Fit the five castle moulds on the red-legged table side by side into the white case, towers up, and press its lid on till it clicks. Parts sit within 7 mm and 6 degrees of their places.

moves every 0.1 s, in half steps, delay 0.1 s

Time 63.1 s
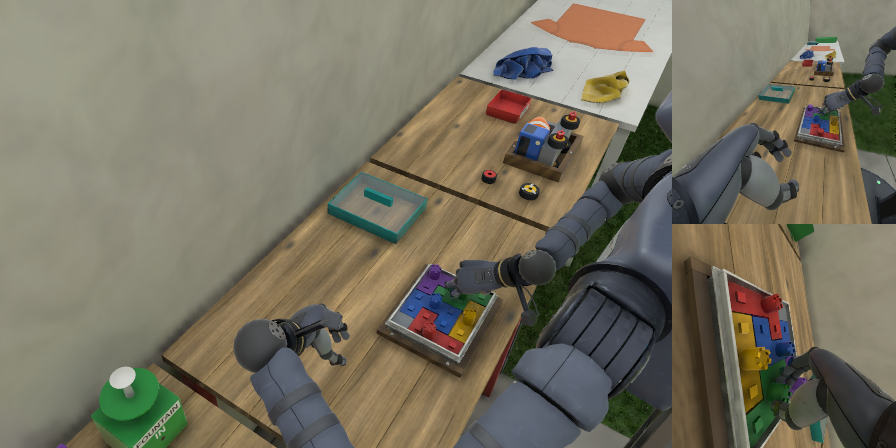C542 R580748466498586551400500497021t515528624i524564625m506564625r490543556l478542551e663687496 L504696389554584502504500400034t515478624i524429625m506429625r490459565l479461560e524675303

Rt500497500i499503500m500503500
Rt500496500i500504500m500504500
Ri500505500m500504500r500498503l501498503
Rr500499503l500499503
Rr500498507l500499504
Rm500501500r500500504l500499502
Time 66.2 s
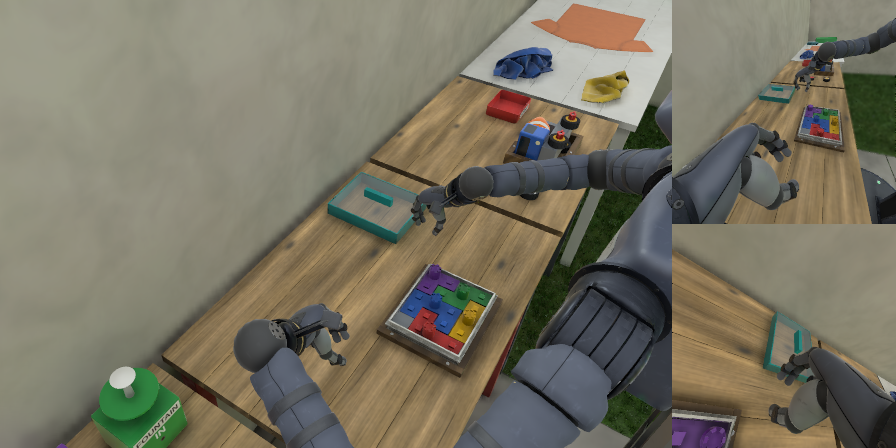C542 R559729505503600502439500579036t515522624i524572625m506572625r490540566l478539560e653682501 L504696389553584502504500400034t515478624i524429625m506429625r490459565l478461560e524675303

R479500547492534516500
R477500546492534516500
R479500544494532515500
R477498546495532517500
R479500547496534518500
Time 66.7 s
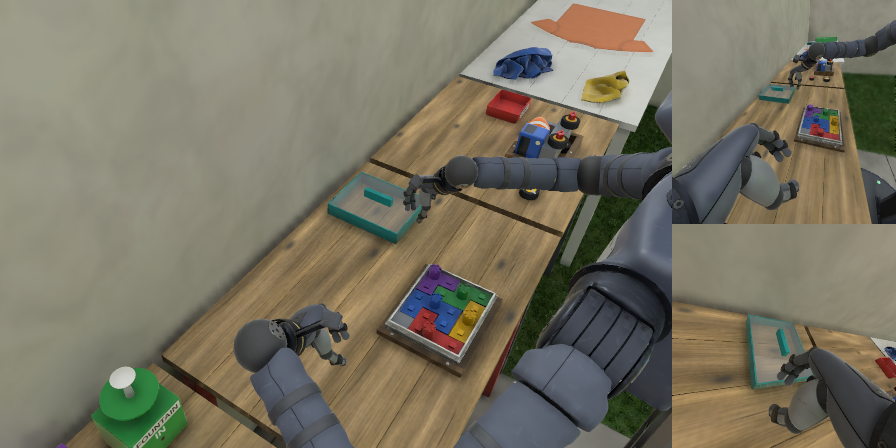C542 R553729516489599495464501593036t515522624i524572625m506572625r490540566l478539560e648684499 L504696389553584502504500400034t515478624i524429625m506429625r490459565l479461560e524675303

R479502544498534517500e477504493
R479500544501532517500
R479498544501532517500
R479502544501532517500
R478502543501532517500
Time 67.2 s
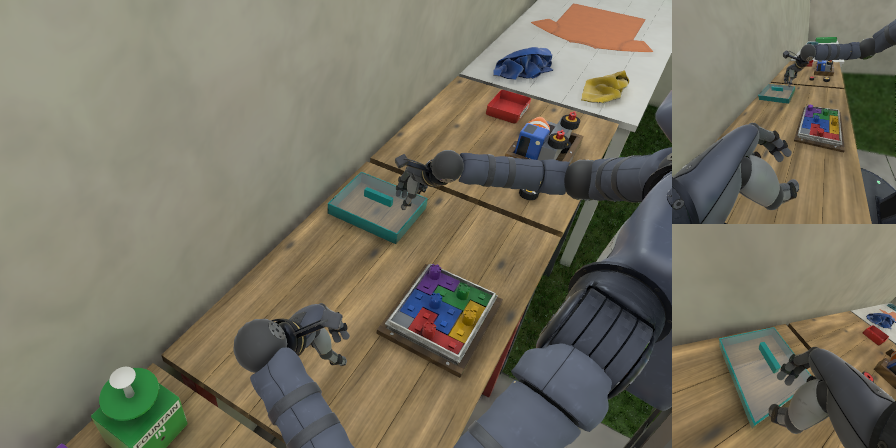C542 R546729530471596500498500600036t515522624i524572625m506572625r490540566l478539560e642686496 L504696389553584502504500400034t515478624i524429625m506429625r490459565l479461560e524675303

R478500543502534519500
R478500543504534518500
R478500543505532516500
R478502543506532518500
R478508543508534517500
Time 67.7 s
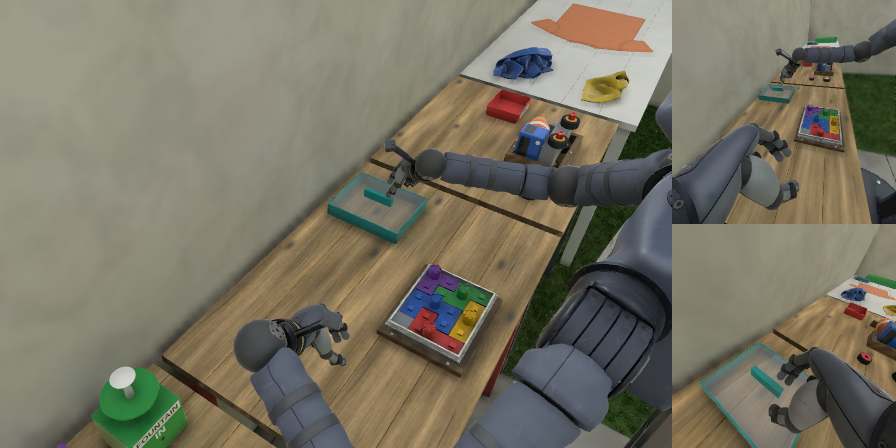C542 R539729543457590513528500596036t515522624i524572625m506572625r490540566l478539560e631688492 L504696389553584502504500400034t515478624i524429625m506429625r490459565l479461560e524675303

R478516540507532515500
R482526532507526512500
R486532524506520508500
R493528513504512505500
R498518504
